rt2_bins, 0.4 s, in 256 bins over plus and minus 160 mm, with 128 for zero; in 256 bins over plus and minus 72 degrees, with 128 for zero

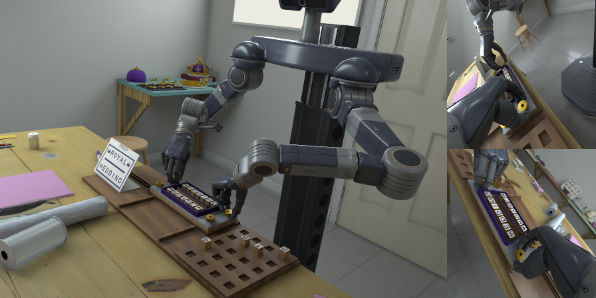R 400 -143 50, 5 2 -100, 85 52 5, 26, tips 15 28 124, 24 68 125, 6 69 125, -10 41 58, -22 40 53. L 404 104 51, -1 -5 -100, 16 99 -5, 24, tips 16 -29 124, 24 -67 125, 6 -68 125, -9 -41 58, -21 -40 52. Base. Camera 1062 742 530, -66 -69 -32, -74 66 10

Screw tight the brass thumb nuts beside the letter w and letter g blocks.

0 130 127 128 129 128 195 179 129 127 129 128 128 128 128 128 128 128 127 131 128 127 131 127 127 128 128 127 194 192 128 128 128 128 128 128 128 127 128 128 128 128 128 128 128 128 128 128
